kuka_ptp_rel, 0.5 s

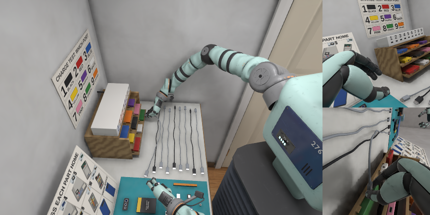R joints 32 80 -83 65 16 48 -26, 429 -538 49, 71 -16 -69, 21 98 0, 1, tips 13 29 104, 13 49 105, 5 37 55. L joints 44 28 -66 92 12 -14 80, 450 -99 142, 3 -72 -69, -78 42 -47, 26, tips 13 -20 104, 18 -58 105, 4 -58 105. Torso joints 321. Base. Camera 505 225 875, -14 -69 -71, -98 19 0

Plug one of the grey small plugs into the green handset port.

R: PTP_REL {A1 1.27, A2 -1.27, A3 -0.64, A4 -2.45, A5 -1.34, A6 0.81, A7 1.50}
R: GRIP(0.0)
R: SET_thumb({thumb_x 0.9, thumb_y 3.3, thumb_z -1.5})
R: SET_index({index_x 1.1, index_y -3.6, index_z -1.3})
R: SET_middle({middle_x 0.1, middle_y 1.1, middle_z -2.4})
L: PTP_REL {A1 0.18, A2 -0.10, A3 -0.11, A4 -0.36, A5 0.07, A6 0.20, A7 0.01}
L: GRIP(26.1)
